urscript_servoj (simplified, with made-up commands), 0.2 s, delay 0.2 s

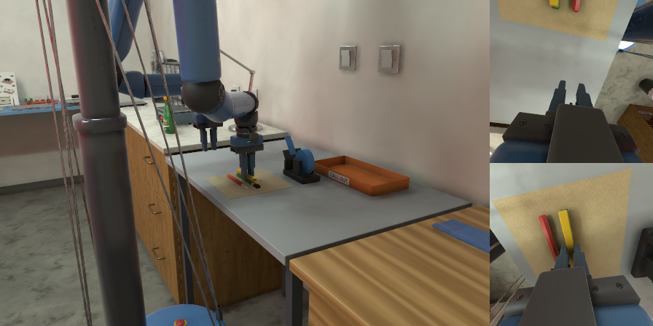R joints -46 -3 88 0 -84 -44, 311 19 33, 0 0 -100, 100 -1 0, 13. L joints 1 -28 116 0 -88 -92, 259 219 82, 0 0 -100, -100 1 0, 24. Torso joints 845. Base. Camera -231 -1085 426, 42 86 -28, 90 -44 -2
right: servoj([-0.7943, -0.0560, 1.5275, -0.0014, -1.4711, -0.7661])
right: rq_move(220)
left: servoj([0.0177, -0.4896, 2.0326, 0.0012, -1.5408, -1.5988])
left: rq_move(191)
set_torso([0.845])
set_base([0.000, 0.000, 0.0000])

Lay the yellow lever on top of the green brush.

right: servoj([-0.7928, -0.0519, 1.5069, -0.0016, -1.4566, -0.7661])
right: rq_move(179)
left: servoj([0.0165, -0.4895, 2.0326, 0.0012, -1.5411, -1.5975])
